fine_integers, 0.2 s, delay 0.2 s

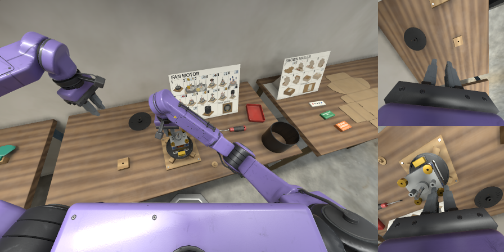R 431 91 167, 0 0 -100, 1 100 0, 17. L 442 348 327, 0 -1 -100, -97 26 0, 23. Base. Head 0 57. Camera 120 1 715, 54 0 -84, 0 -100 0
43128,9054,16735,-94,-31395,27,1680,44227,34786,32703,19144,-24869,83,2290,0,0,0,17,10014

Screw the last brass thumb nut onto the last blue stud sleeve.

43072,8926,17039,1404,-31312,49,3180,44244,34762,32709,19145,-24870,76,2291,-5,0,1,20,9991
